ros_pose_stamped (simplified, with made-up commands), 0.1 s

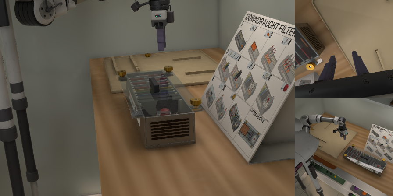R 645 -94 943, 1 0 -100, 28 96 0, 40. Base. Camera 393 -1544 1232, 12 94 -30, 99 -15 -6
pose: {position: {x: 0.6445, y: -0.0939, z: 0.9430}, orientation: {x: 0.139, y: 0.990, z: -0.001, w: 0.003}}
gripper: {position: 0.0404}
base: {forward: 0.0000, left: 0.0000, turn_left: 0.000}

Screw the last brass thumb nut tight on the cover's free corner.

pose: {position: {x: 0.6466, y: -0.0206, z: 0.9430}, orientation: {x: -0.016, y: 1.000, z: 0.000, w: 0.002}}
base: {forward: -0.0001, left: -0.0001, turn_left: 0.000}
